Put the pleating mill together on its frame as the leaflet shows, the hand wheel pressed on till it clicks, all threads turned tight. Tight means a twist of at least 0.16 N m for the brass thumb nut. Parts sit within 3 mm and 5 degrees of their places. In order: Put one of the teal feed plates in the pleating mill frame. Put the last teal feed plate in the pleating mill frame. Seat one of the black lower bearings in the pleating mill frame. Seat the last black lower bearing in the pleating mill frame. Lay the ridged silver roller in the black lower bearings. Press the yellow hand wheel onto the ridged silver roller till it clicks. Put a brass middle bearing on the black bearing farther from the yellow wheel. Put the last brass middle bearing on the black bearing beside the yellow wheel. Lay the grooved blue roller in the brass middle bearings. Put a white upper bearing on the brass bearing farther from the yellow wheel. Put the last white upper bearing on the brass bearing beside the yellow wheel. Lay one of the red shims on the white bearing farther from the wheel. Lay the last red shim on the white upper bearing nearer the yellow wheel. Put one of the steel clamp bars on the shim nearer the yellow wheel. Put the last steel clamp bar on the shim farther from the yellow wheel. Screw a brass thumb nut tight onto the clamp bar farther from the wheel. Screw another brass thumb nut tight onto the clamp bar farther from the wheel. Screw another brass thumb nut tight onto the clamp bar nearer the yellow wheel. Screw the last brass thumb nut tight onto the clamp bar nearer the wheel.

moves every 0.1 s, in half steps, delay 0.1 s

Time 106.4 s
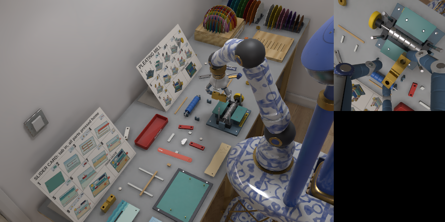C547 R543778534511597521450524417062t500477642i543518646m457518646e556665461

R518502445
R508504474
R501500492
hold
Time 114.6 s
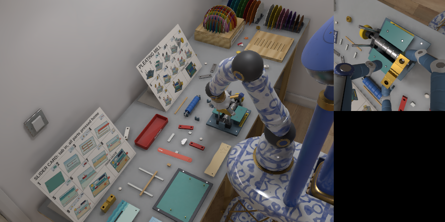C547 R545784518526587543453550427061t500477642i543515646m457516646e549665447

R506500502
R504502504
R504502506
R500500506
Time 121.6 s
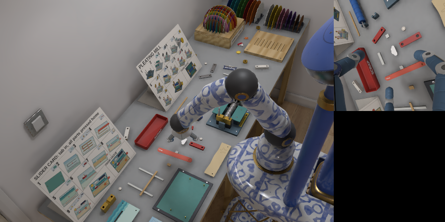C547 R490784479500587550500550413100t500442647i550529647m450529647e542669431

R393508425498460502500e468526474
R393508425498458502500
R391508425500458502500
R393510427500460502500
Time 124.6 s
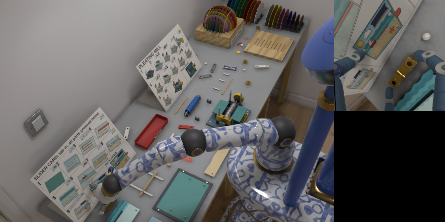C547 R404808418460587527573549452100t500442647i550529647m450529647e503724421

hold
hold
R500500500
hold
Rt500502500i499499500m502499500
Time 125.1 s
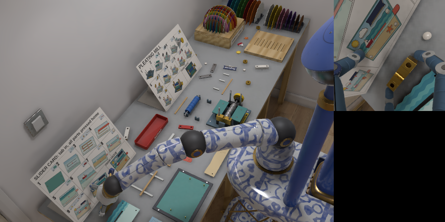C547 R404810418460587527573549452100t500442647i550529647m450529647e503726421

Rt500508500i494496500m507496500
R502498500t500511500i491494500m510494500
R504498498t500509500i490495500m510494500
Rt500506500i490495500m500501500
R502500498t500506500i501501500m499502500
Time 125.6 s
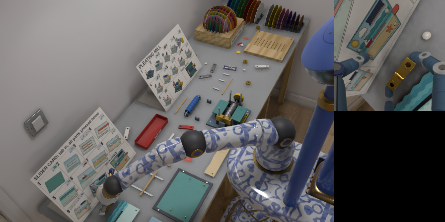C547 R404810418459587527573549452084t500452647i544525647m456525647e503726421

R502500498t500511500
R504500498t500512500
Rt500513500
R502498498t500501499i496498499m504498500
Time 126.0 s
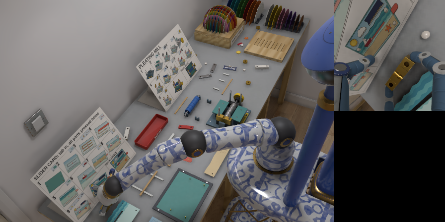C547 R405810418460587527573549452078t500463647i545525647m454526647e503725420

R502498498t500502498i489494499m511494499
Rt500506496i482490497m518490497
R502498500t500511496i479489496m521489496
R504498498t500508497
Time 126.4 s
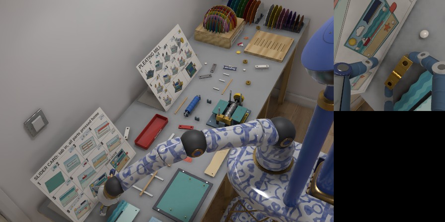C547 R405810417460587527573549452070t500470645i543522647m456523647e503725420

Rt500503499
hold
R502496500
hold
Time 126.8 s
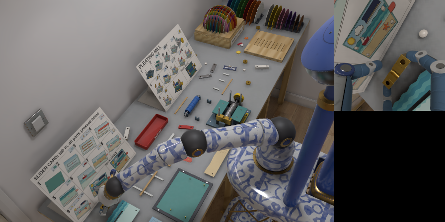C547 R406810417459587527573549452062t500477642i542518647m456520646e504724420

R502496498
hold
hold
hold
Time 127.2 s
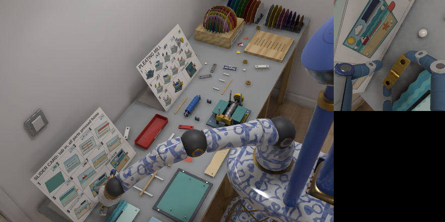C547 R406810417459587527573549452062t500477642i542518647m456520646e504724420

R504468504500506500500
R513440511498516498500
R542426533498534498500e520434493
R568430557498552498500
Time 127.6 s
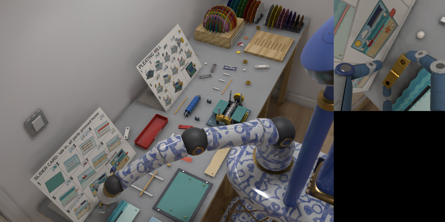C547 R407804418461588529570548448062t500477642i542518646m456519646e505720420

R584436570498564498500
R589448572498568496500
R587460572498570496500
R584466570498570496500
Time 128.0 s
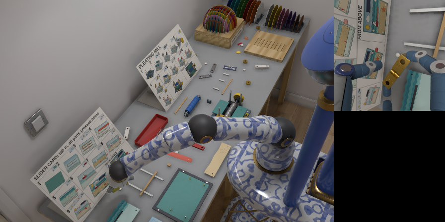C547 R423791432477589540542547422062t500477642i542518646m456519646e512703420

R580470567498572496500
R576472565498572496500
R574476563498570496500
R572478563498570498500
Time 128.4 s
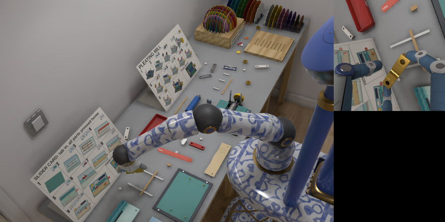C547 R441785446500590544498544410062t500477642i542518646m456519646e515695423

R572480563498570498500
R570480561496570500500
R570482561496570500500
R568482561498570500500
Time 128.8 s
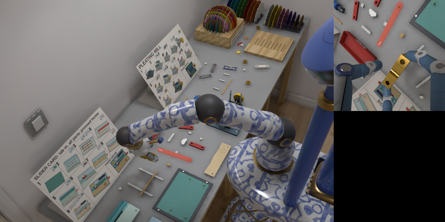C547 R457781459521591537455542422062t500477642i542518646m456519646e518690430

R568484561498570500500
R568484559498570500500e512482533
R568484559498570502500e514482531
R568484559500570502500
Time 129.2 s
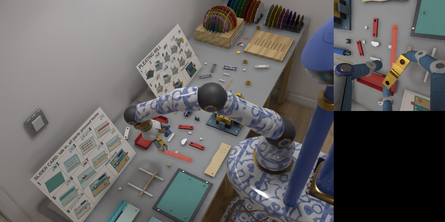C547 R470779469534591523424540449062t500477642i542518646m456519646e521686437

R568486559500570502500
R568486559500568502500
R568486559500568502500
R568486559500568502500
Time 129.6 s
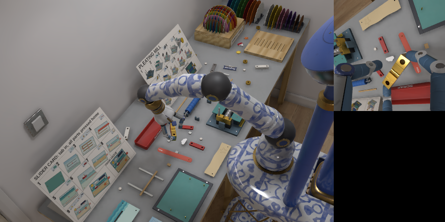C547 R487776483538592500408538499062t500477642i542517646m456519646e525681445

R568488559500568502500
R570488559502568502500
R572488561502568502500
R574490561502568502500
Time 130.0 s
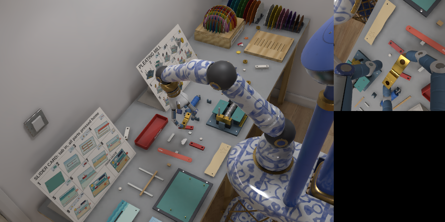C547 R500774493533593484416537539062t500477642i542517646m456519646e531677453

R574490561504568502500e522490532
R576490561504568500500
R578490561504568500500
R580492566504568500500
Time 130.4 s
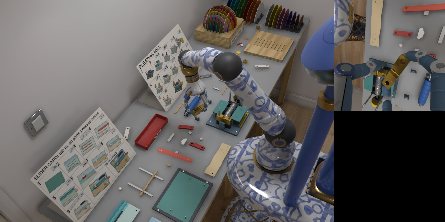C547 R517772507518594471450534580062t500477642i542517646m456519646e536675461

R582492568504568500500
R586494568504568500500
R591496572504568500500
R595498577504566498500e516516553
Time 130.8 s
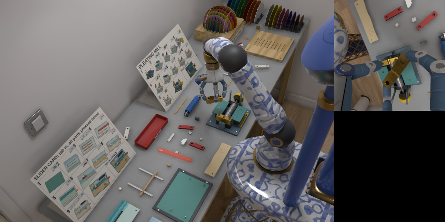C547 R535771522501595468496532595062t500477642i542517646m456519646e542674470

R597504579504564498500e516524559
R593512574504558498500e520526563
R570522555504542498500
R542528533504526498500
